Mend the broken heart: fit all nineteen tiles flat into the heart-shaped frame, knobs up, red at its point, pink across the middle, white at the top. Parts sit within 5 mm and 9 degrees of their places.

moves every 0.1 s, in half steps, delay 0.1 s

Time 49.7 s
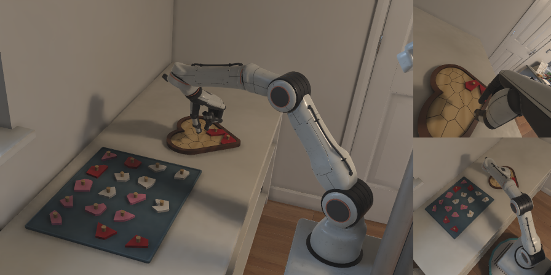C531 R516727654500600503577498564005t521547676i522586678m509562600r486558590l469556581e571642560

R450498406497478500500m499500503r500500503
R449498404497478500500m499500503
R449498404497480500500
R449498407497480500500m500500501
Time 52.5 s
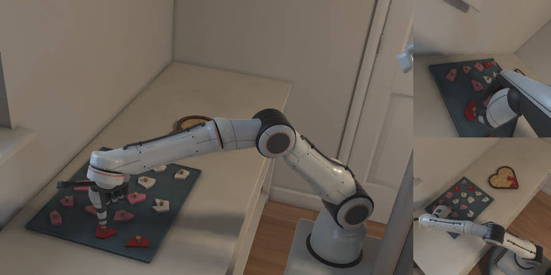C531 R443732522501600501481499598005t521547676i523586678m509562605r486558594l469556584e554648510

hold
hold
hold
R503498503
R503498505
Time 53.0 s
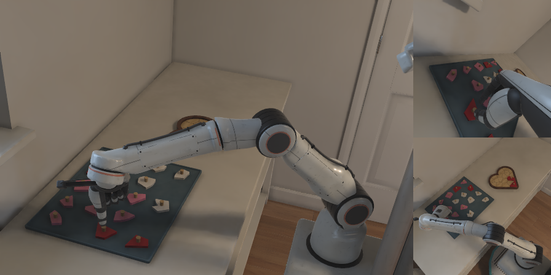C531 R443732522501600501481499598005t521547676i523586678m509562605r486558594l469556584e554648510

hold
hold
hold
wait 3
R504512501499500502500
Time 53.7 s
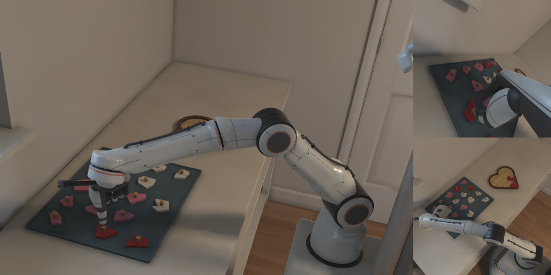C531 R443732523501600501481499598005t521547676i523586678m509562605r486558594l469556584e554648510

R506526499
R506532499
R503532500499500502500
R503528500
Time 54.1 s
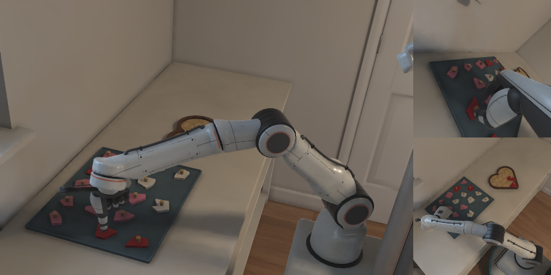C531 R444738522500600500481500598005t521547676i523586678m509562605r486558594l469556584e554648510

R503520503
R503510503
R502502501
Ri499501500
Rt500502500i500498500
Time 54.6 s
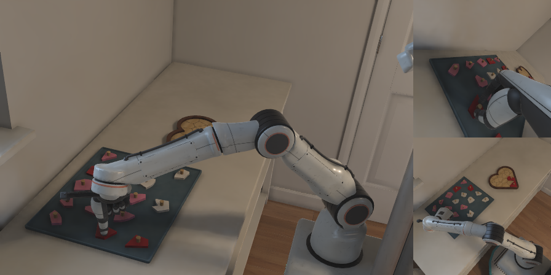C531 R444742522499600500481500598004t521547676i522585678m509562605r486558594l469556584e553649510

Rt500504500i500496500
Rt500504500
Rt500504500i501495500
Rt500501500i500499500
Rt501504499i501495499m500500498r500500499l501500499
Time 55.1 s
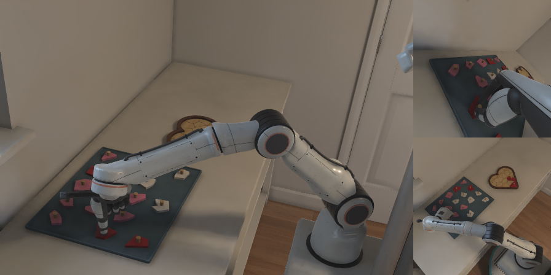C531 R443741522499600500481500598001t521550677i522583679m509562605r486558594l469556584e553649510

R503502500t500506498i501493498m500499495r500500496l501501496
R503494500
R503482500t500507498i501493498m500500495r500500496l501501496
R502460501m500500495r500500496l501501497
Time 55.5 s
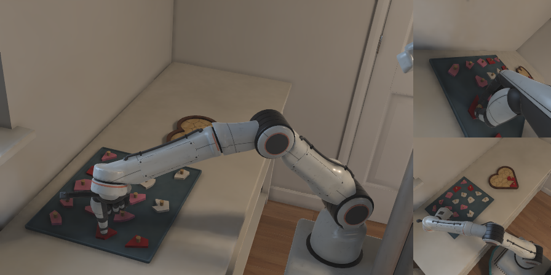C531 R444741522500600500481500598000t521550677i523581678m509561601r486558590l470557580e553649510

R502448501r500501496l500501497
R503454503t501507498m500500496r500501496l500501497
R503466500m500500496r500501496l500501497
R502482501
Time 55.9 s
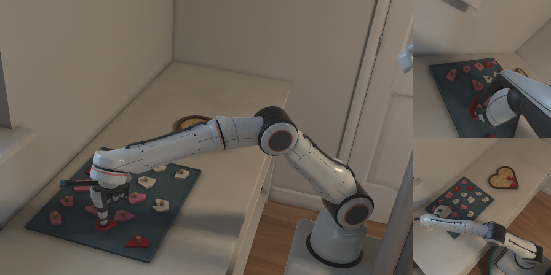C531 R444732522499600500481500598000t521550677i523581678m509562596r486558585l469558576e555647511

Rm500501497r500501497l500500498
hold
hold
R511498514500504500500
R522498530500508500500
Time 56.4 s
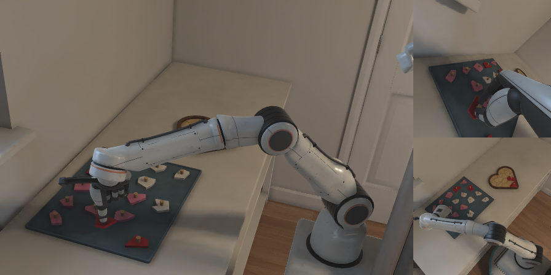C531 R443731522500600500481500598000t521551677i523581678m509563592r486559582l469558574e555647511

R536496557500514500500
R548496577500520500500
R556498589500524500500
R561498596501526498500
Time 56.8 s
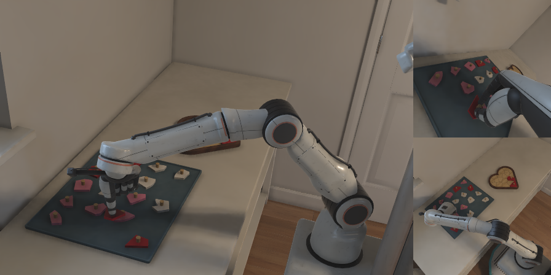C531 R450730534499600500491500600000t521551677i523581678m509563592r486559582l469558574e559642515

R562498599501526498500
R560498598501526498500
R562498599501526498500
R562498599501526498500
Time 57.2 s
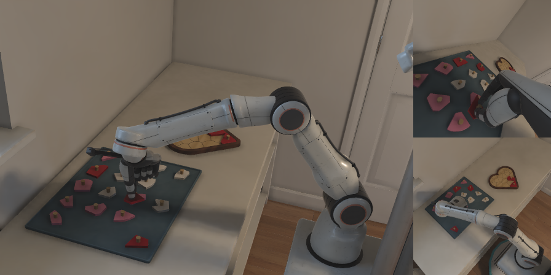C531 R463730554499600500510500599000t521551677i523581678m509563592r486559582l469558574e565637522

R560496595501526498500
R561498596504526498500
R561498596504526498500
R562498599501526498500
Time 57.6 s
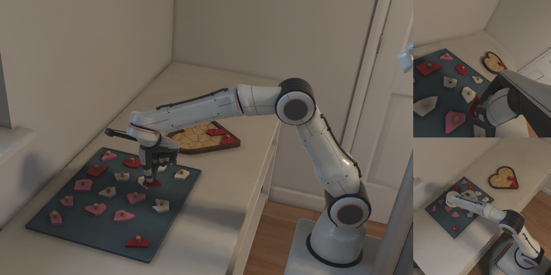C531 R476730576499600500529500596000t521551677i523581678m509563592r486559582l469558574e569634530

R558498596501524498500
R560498598501526498500
R558498593503526500500
R560498598503526500500
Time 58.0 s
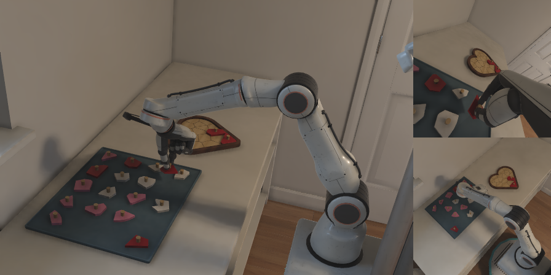C531 R489730597499600500547500588000t521551677i523581678m509563592r486559582l469558574e572633537

R561498596501524498500
R560498595501524498500
R558498593503526500500
R558498593503526500500
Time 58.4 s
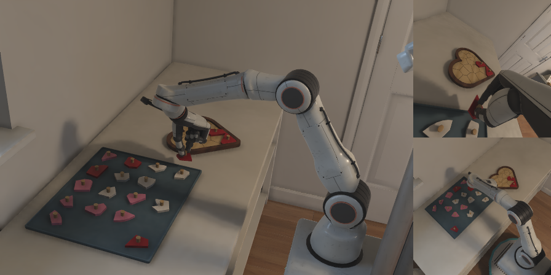C531 R501730618499600500563500577000t521551677i523581678m509563592r486559582l469558574e573635545

R560498595503524500500
R560498595503524500500
R561498596503526500500
R560500595501526498500
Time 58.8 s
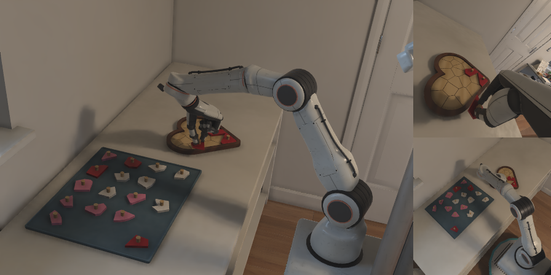C531 R514730640499600501577500564000t521551677i523581678m509563592r486559582l469558574e573638555

R557500592501524498500t502507498r499501500
R556502589503524500500
R546512573503520500500
R534524553503514500500
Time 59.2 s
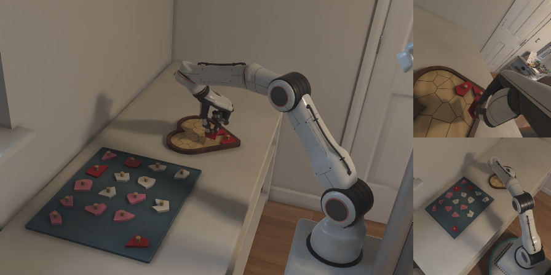C531 R527730660500600501588499548000t522551676i523581678m509563592r485560582l469558574e572646568

R519530528
R507526508
R500514497
hold
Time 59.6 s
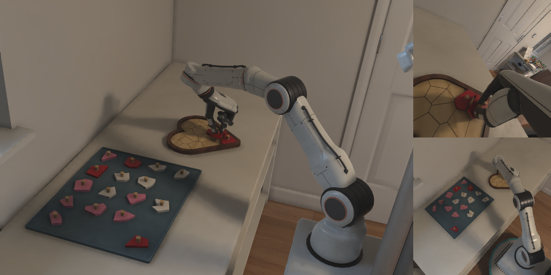C531 R531736668500600502591499542000t522551676i523581678m509563592r485560582l469558574e572651574

hold
hold
hold
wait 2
R499498494
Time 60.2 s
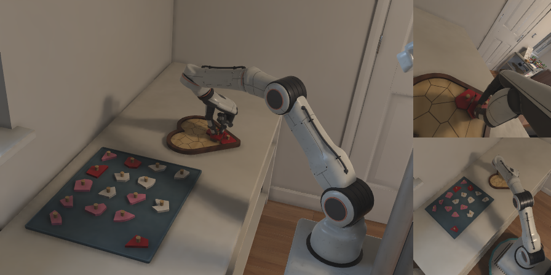C531 R531737668500600503591499542000t522551676i523581678m509563592r485560582l469558574e572651573

hold
hold
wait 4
R503498500500496500500
R503500500500492500500
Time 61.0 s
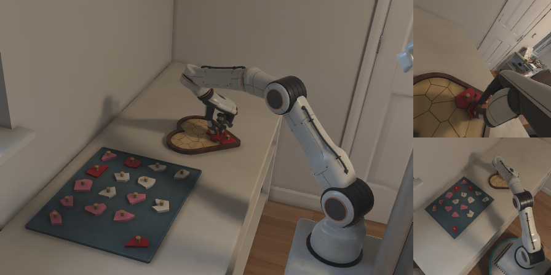C531 R531737668500600503591499542000t522551676i523581678m509563592r485560582l469558574e572651573

R503504500
R503506500
R501508498
R501508498
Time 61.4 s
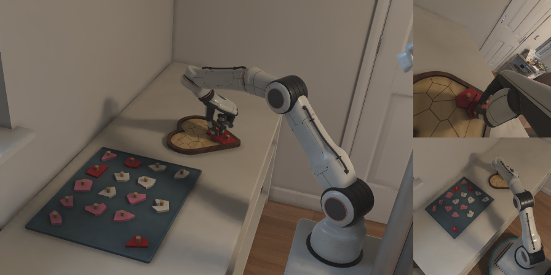C531 R531738668500600502589499545000t522551676i523581678m509563592r485560582l469558574e572650573

R504506501
R506504502
R507502503
R506500505t500507499
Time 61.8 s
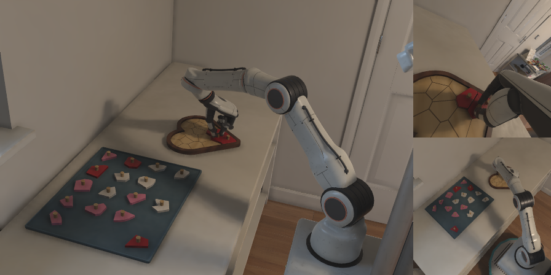C531 R532740668500600503589499545000t522551676i523581678m509563592r485560582l469558574e572651573

hold
hold
R503500497
hold
Rt500505498i501495498
